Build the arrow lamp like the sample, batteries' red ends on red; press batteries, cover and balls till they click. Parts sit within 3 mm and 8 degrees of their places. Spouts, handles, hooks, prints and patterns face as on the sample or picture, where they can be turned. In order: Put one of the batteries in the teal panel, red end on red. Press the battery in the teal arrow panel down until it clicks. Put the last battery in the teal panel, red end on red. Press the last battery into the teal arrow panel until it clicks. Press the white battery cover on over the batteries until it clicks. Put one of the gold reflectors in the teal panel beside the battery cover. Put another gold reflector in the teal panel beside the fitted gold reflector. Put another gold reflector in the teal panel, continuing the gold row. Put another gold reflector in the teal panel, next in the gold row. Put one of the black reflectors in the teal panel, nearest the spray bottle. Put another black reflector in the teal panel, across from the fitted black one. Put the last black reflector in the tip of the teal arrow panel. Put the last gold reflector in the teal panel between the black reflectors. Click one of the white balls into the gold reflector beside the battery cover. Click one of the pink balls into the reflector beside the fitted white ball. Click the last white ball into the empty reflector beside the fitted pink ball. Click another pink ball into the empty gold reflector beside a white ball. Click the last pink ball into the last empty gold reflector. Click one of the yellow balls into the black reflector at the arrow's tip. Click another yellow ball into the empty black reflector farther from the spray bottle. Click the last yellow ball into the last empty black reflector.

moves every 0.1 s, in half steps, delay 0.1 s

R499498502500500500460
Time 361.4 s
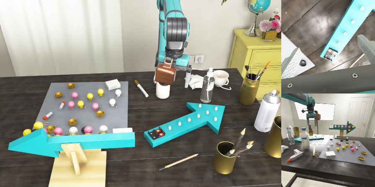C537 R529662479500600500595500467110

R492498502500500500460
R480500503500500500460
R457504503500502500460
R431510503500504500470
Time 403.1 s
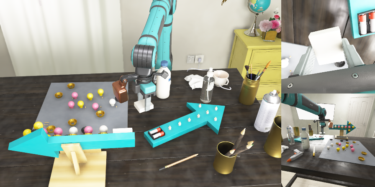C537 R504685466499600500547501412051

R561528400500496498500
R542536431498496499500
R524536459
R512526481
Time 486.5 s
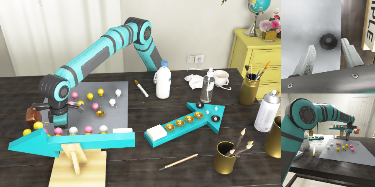C537 R422703445500600500520500402051

hold
hold
hold
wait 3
R504496501
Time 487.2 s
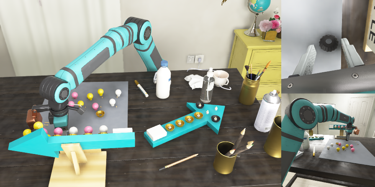C537 R422704446500600500520500402051

R506496500
hold
hold
hold
hold
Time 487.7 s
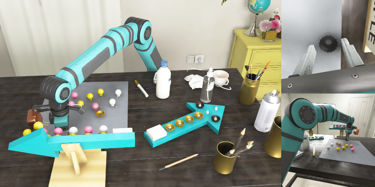C537 R423704445500600500520500402051

R502502500
R500508500
R500512500
R500514502
R502510501
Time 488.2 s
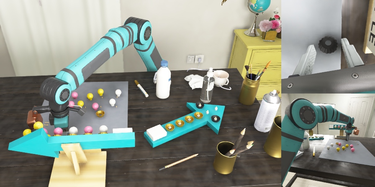C537 R422706445500600500520500402051

R502506501
hold
hold
hold
R502496501500500500484
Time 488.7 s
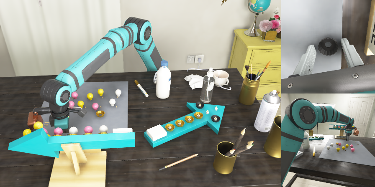C537 R422707445500600500520500402051

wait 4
R502498501500500500496
hold
hold
R502484501
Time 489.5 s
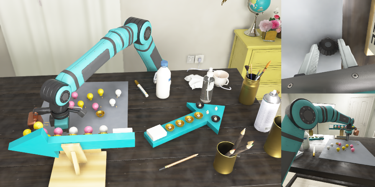C537 R423707445500600500520500402038

R502468501
R504440501
R511418503
R545412513
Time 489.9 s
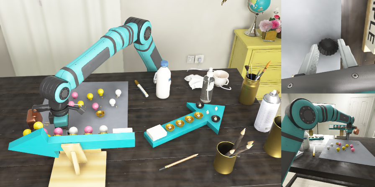C537 R423700445500600500520500402038

R583416524
R620436533
R640456538
R649472540
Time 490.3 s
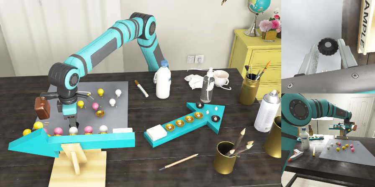C537 R437689449500600500519500402038

R653482541
R654484543
R654486545
R654486545
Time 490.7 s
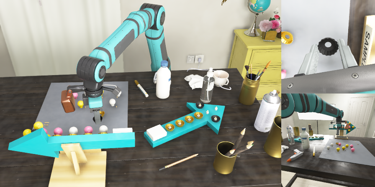C537 R461687455499600500519500402038

R654488543
R654488543500502498500
R654490543
R654490543
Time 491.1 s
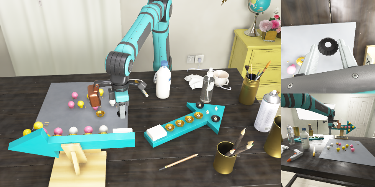C537 R484686461500600500519500402038

R654490543
R654490543
R654490543
R654492545
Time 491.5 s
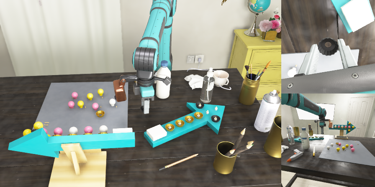C537 R508685468500600500519500402038

R652492544
R652492544
R652494544
R654494543
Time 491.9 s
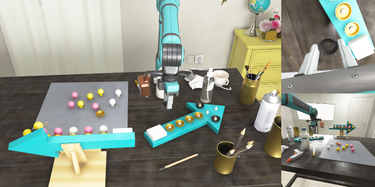C537 R532684474500600500519500402038

R654494543
R654496543
R652496544500502498500
R652498544
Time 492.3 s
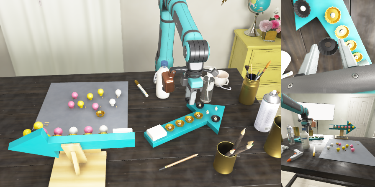C537 R555683480499600500518500402038

R647504543
R634514538
R614526533
R580534523
